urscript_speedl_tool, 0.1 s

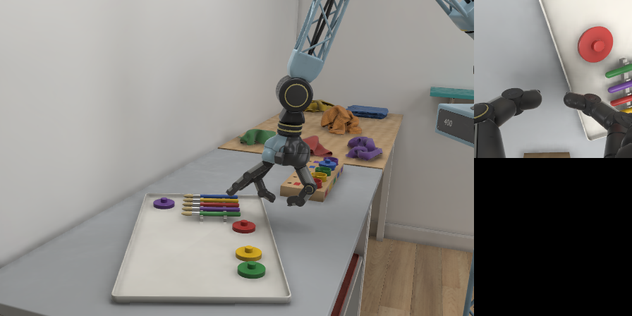R 128 446 1273, -5 100 1, -94 -5 34, 29, tips 0 -27 158, 30 124 157, 0 25 160, -30 122 159. Base. Camera 510, 1 25 97, 100 -4 0

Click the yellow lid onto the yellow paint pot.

speedl(in_tool([0.286, 0.015, 0.009, -0.02, -0.11, 0.01]), a=5)
rq_move(207)
set_thumb([0.000, 0.000, 0.000])
set_index([0.000, 0.000, 0.000])
set_middle([0.000, 0.000, 0.000])
set_ring([0.000, 0.000, 0.000])
set_base([0.000, 0.000, 0.00])
